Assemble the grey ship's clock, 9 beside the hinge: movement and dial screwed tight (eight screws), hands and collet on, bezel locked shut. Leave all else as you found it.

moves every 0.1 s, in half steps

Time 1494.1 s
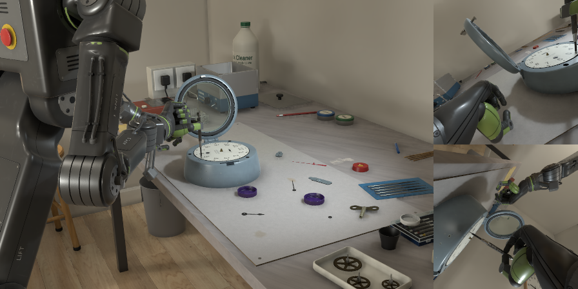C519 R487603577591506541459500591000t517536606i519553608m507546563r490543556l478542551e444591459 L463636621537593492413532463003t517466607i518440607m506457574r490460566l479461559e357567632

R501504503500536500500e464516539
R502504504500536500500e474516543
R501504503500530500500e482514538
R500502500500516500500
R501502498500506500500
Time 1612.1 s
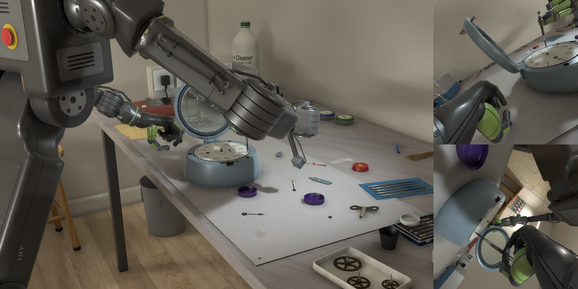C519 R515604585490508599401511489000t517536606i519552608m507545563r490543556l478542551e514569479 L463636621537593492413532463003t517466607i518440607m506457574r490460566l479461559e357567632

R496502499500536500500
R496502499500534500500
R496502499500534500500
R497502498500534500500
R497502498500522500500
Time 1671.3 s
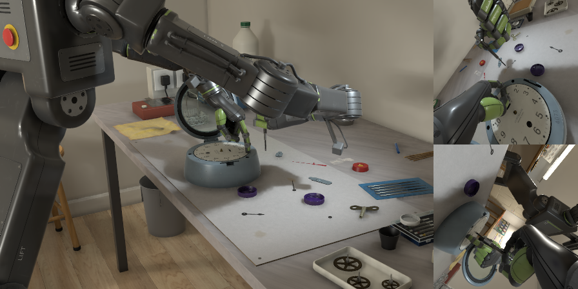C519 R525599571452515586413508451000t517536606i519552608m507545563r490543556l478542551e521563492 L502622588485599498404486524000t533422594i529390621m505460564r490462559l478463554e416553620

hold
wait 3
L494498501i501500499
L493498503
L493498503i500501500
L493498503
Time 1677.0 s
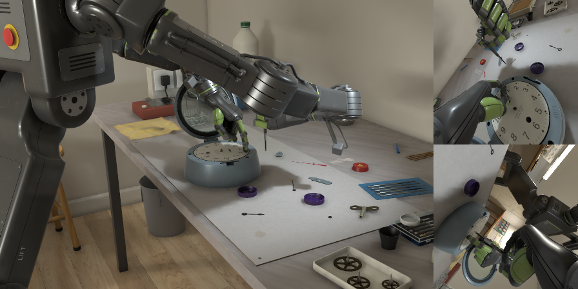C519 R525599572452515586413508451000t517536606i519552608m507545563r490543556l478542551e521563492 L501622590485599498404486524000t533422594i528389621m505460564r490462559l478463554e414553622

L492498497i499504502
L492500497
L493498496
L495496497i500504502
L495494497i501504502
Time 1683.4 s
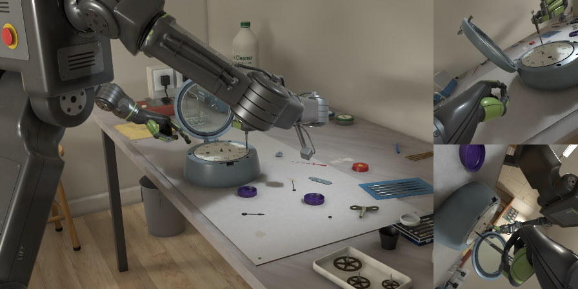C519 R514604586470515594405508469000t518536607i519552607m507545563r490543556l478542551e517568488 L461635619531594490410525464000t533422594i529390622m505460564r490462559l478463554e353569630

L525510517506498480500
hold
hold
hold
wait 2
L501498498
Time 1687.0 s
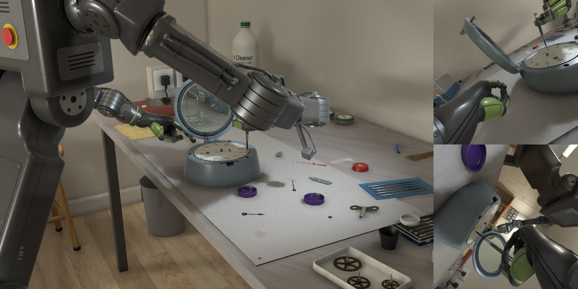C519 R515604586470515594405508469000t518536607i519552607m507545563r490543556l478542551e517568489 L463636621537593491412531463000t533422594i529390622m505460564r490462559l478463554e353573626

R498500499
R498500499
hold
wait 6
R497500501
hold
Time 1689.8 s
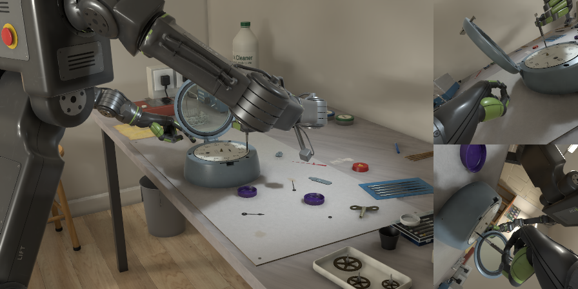C519 R515604586474515595404508472000t518536607i519552607m507545563r490543556l478542551e517568487 L463636621537593491412531463000t533422594i529390622m505460564r490462559l478463554e353574626

hold
hold
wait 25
Rt501513494
hold
hold
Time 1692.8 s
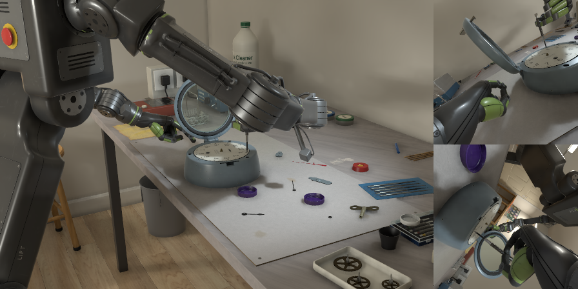C519 R515604586474515595404508472000t518536607i519552607m507545563r490543556l478542551e517568487 L463636621537593491412531463000t533422594i529390622m505460564r490462559l478463554e353574626

R498500499500510500500e503494485
R498500499500520500500
R497500498500522500500
R497500498500522500500
R498500499500522500500
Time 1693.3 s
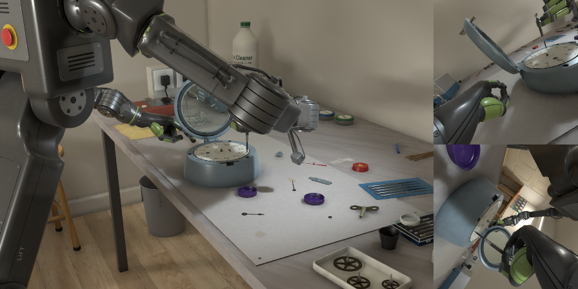C519 R515604586490515598401508489000t518536607i519552607m507545563r490543556l478542551e516566480 L463636621537593491412531463000t533422594i529390622m505460564r490462559l478463554e353574627

R498500499500522500500
R498500499500522500500
R498500499500522500500
R498500499500514500500
hold
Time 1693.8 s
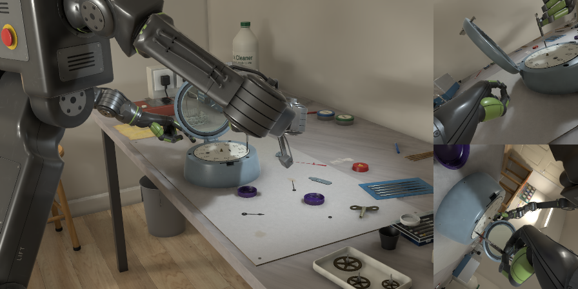C519 R516604586506515599400508505000t518536607i519552607m507545563r490543556l478542551e514566473 L463636621537593491412531463000t533422594i529390622m505460564r490462559l478463554e353574627

hold
hold
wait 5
R496500499500510500500
R496502499500520500500
R497502498498524499500
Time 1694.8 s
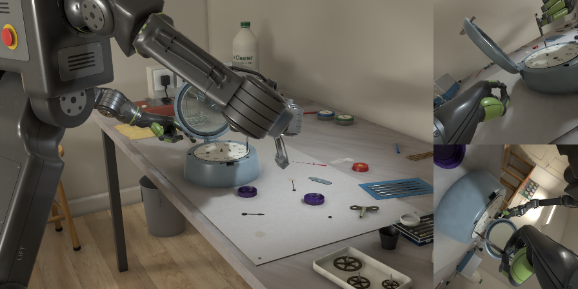C519 R516604586513515598401508512000t517536607i519552607m507545563r490543556l478542551e513566471 L463636621537593491412531463000t533422594i529390622m505460564r490462559l478463554e353574627

R499500497498524499500
R498502499500524500500
R498502499500524500500
R497502498500524500500
R498502499500522500500
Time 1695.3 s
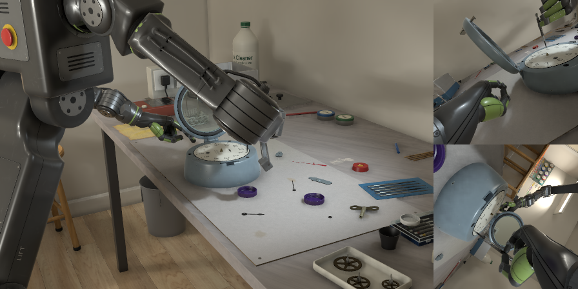C519 R517604586534516593406508533000t517536607i519552607m507545563r490543556l478542551e510566465 L463636621537593491412531463000t533422594i529390622m505460564r490462559l478463554e353574627

R498502499500514500500
hold
hold
hold
hold
hold
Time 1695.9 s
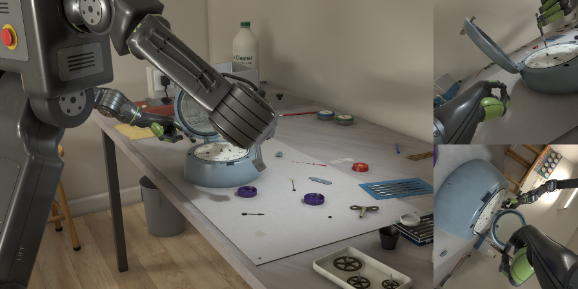C519 R517604586539516591408508538000t517536607i519552607m507545563r490543556l478542551e508567464 L463636621537593491412531463000t533422594i529390622m505460564r490462559l478463554e353574627

R497502498500514500500
R497502501500526500500
R496500499498530499500
R497500498498530499500
R498502499500532500500
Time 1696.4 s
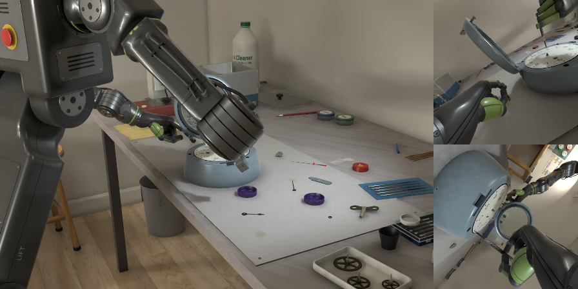C519 R518604586559516579419508558000t517536607i519552607m507545563r490543556l478542551e503571462 L463636621537593491412531463000t533422594i529390622m505460564r490462559l478463554e353574627

R498502499500532500500
R498502499500530500500
R498502499500528500500
R498502499500520500500
hold
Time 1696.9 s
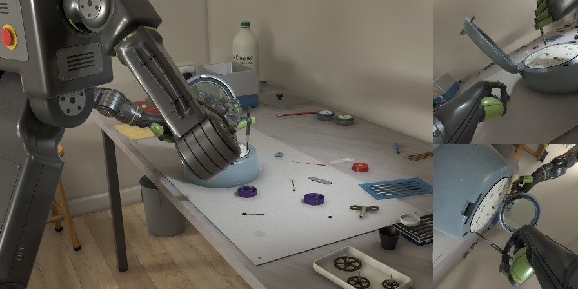C519 R518604585575516564434508575000t517536607i519552607m507545563r490543556l478542551e494580462 L463636621537593491412531463000t533422594i529390622m505460564r490462559l478463554e353574627

hold
hold
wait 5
R498502499500512500500
R498502499500524500500
R497500498498530499500
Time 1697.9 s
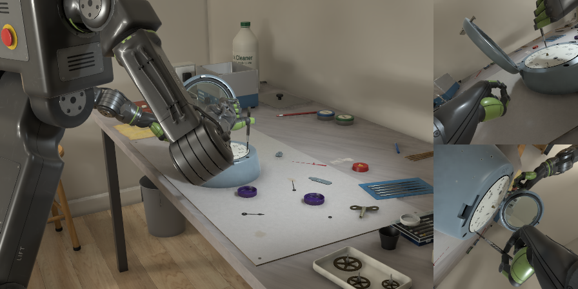C519 R519604585580515558441508580000t517536607i519552607m507545563r490543556l478542551e490584464 L463636621537593491412531463000t533422594i529390622m505460564r490462559l478463554e353574627

R498500496498532499500
R498500499500532500500
R498500499500530500500
R498500499500530500500i504485487
R499500497500530500500
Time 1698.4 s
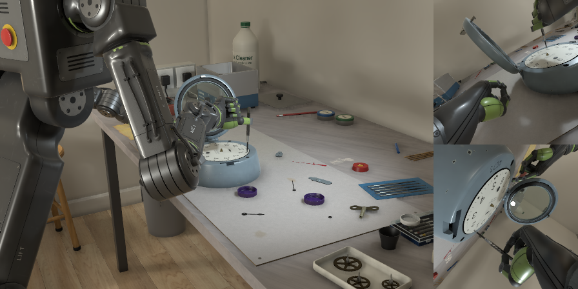C519 R519604584593515533465508593000t517536607i519552607m507545563r490543556l478542551e474594471 L463636621537593491412531463000t533422594i529390622m505460564r490462559l478463554e353574627

R499500497500518500500
hold
R499500497500502500500
hold
hold
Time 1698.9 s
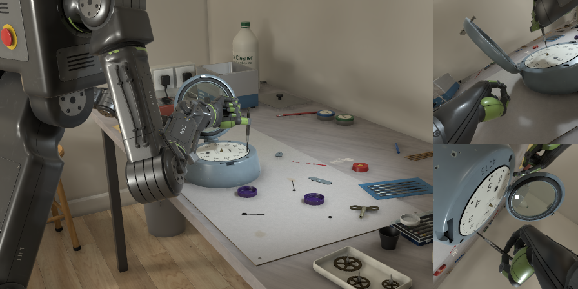C519 R519604584596515525473508596000t517536607i519552607m507545563r490543556l478542551e469597474 L463636621537593491412531463000t533422594i529390622m505460564r490462559l478463554e353574627

hold
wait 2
R500500500500512500500
R500500500500526500500
R498500499498532499500
R500500500498532499500e461516548
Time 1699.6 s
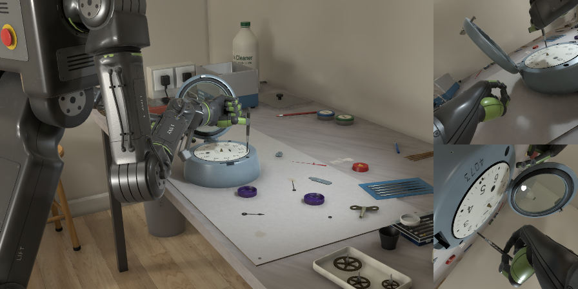C519 R519604583599515507491509599000t518536607i519552607m507545563r490543556l478542551e460600481 L463636621537593491412531463000t533422594i529390622m505460564r490462559l478463554e353574627

R500500500500532500500e483510547
R500500500500530500500e493508543
R501500498500518500500
hold
hold
hold
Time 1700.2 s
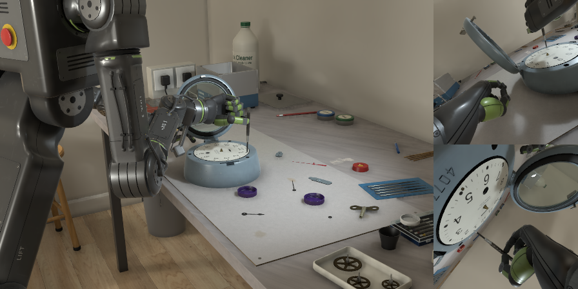C519 R519604583598515491508509599000t517536607i519552607m507545563r490543556l478542551e458602489 L463636621537593491412531463000t533422594i529390622m505460564r490462559l478463554e353574627

R499500497
hold
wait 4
R499500497500514500500e500502522
R499500497500526500500e501504542
R500500500500530500500e504504551
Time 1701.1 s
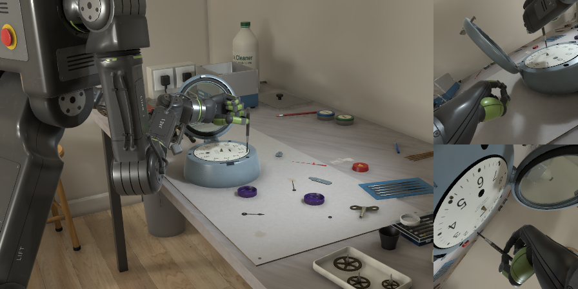C519 R519604582597515479520509598000t517536607i519552607m507545563r490543556l478542551e458602494 L463636621537593491412531463000t533422594i529390622m505460564r490462559l478463554e353574627

R500500500500532500500e509500552
R498500499500532500500e511498553
R499500497500530500500e511498548
R499500497500518500500
hold
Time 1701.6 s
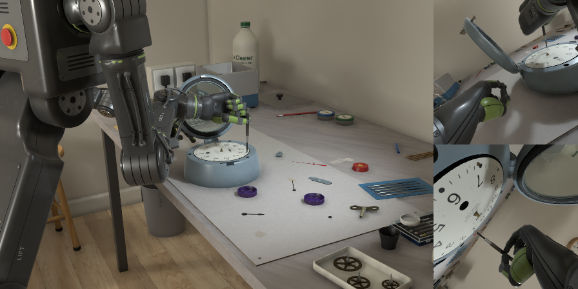C519 R519604582590515458541508591000t517536607i519552607m507545563r490543556l478542551e460602505 L463636621537593491412531463000t533422594i529390622m505460564r490462559l478463554e353574627

hold
hold
R501500498
hold
hold
hold
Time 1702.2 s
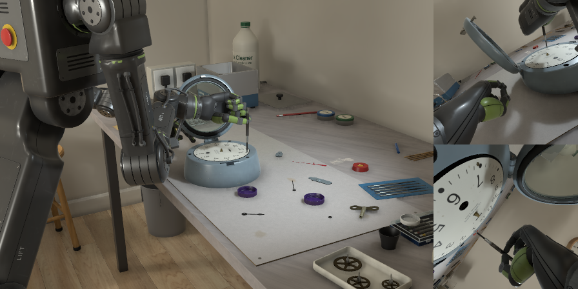C519 R519604582589515458541508591000t517536607i519552607m507545563r490543556l478542551e460602506 L463636621537593491412531463000t533422594i529390622m505460564r490462559l478463554e353574627

R499496497e511498502
R499494497e521498497
R501492498500488500500e538496479
R501496498500476500500e550494461
R499498497500482500500e543492468
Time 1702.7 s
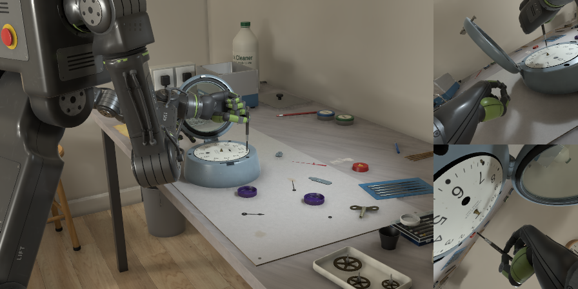C519 R519604582593515466533509594000t517536607i519552607m507545563r490543556l478542551e467601501 L463636621537593491412531463000t533422594i529390622m505460564r490462559l478463554e353574627

R501500496
R501498498
hold
Re509498501
hold
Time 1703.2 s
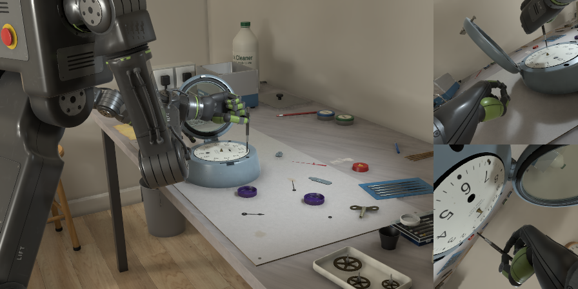C519 R519604582594515468531509595000t517536607i519552607m507545563r490543556l478542551e471600500 L463636621537593491412531463000t533422594i529390622m505460564r490462559l478463554e353574627

hold
hold
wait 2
R501500498
hold
hold
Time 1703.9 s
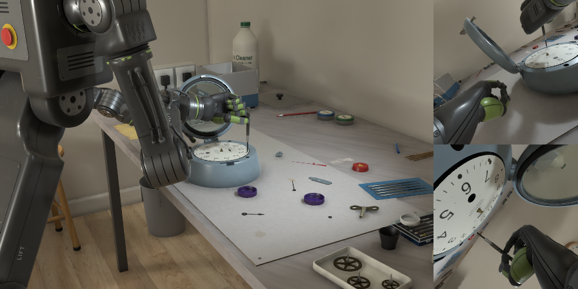C519 R519604582594515468531509595000t517536607i519552607m507545563r490543556l478542551e471600500 L463636621537593491412531463000t533422594i529390622m505460564r490462559l478463554e353574627

R499498497
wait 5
R498496499
R499496502
hold
hold
hold
R498500499
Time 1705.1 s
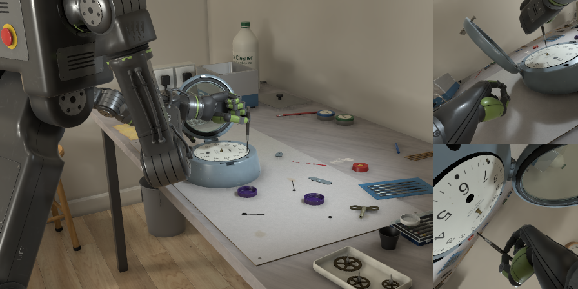C519 R519604582594515468531509595000t517536607i519552607m507545563r490543556l478542551e471600500 L463636621537593491412531463000t533422594i529390622m505460564r490462559l478463554e353574627

hold
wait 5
R499498497
R499500497502504501500
R499500497500506500500
R501498498500506500500e508498510
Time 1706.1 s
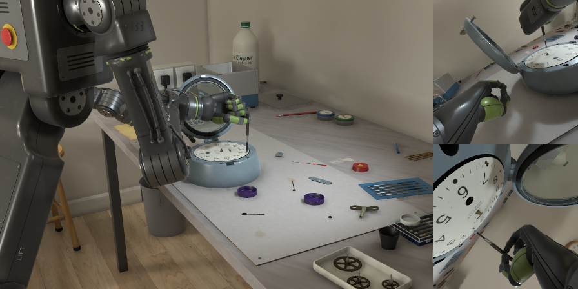C519 R519604582593515466533509594000t517536607i519552607m507545563r490543556l478542551e470601501 L463636621537593491412531463000t533422594i529390622m505460564r490462559l478463554e353574627

Re513498506
hold
hold
hold
hold
R498500499
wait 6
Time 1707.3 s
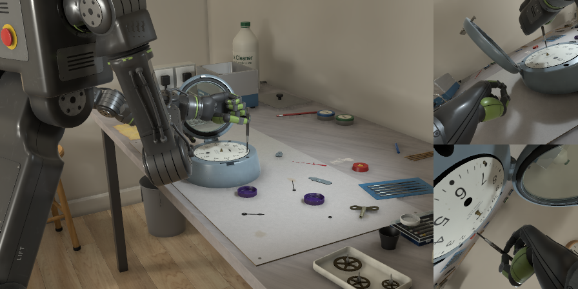C519 R519604582592515465534509594000t517536607i519552607m507545563r490543556l478542551e472600502 L463636621537593491412531463000t533422594i529390622m505460564r490462559l478463554e353574627

R499500497500502500500
R499500497500504500500
R501500496500504500500
Re511496505
R499500497500502500500
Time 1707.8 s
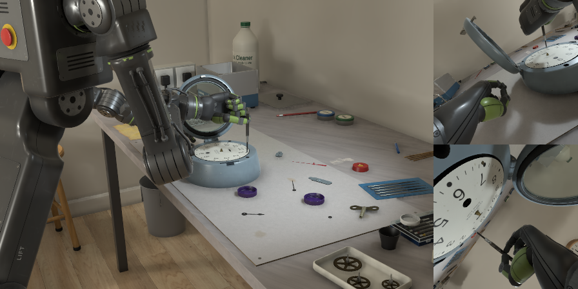C519 R519604582591515463536509593000t517536607i519552607m507545563r490543556l478542551e472600503 L463636621537593491412531463000t533422594i529390622m505460564r490462559l478463554e353574627

hold
R499500497
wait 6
R500500500
R500500500500496500500
R498502499500494500500
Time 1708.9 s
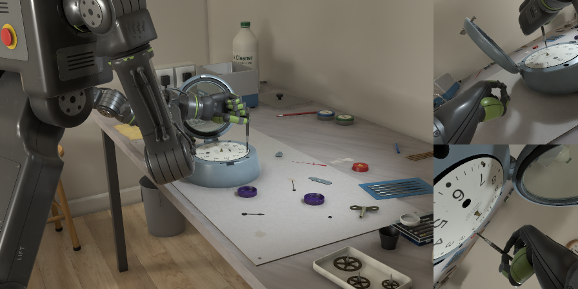C519 R519604582592515464535509593000t517536607i519552607m507545563r490543556l478542551e473600503 L463636621537593491412531463000t533422594i529390622m505460564r490462559l478463554e353574627

R499502497500500500500
R501504498500508500500
R500504500500512500500
R500504500500510500500
hold
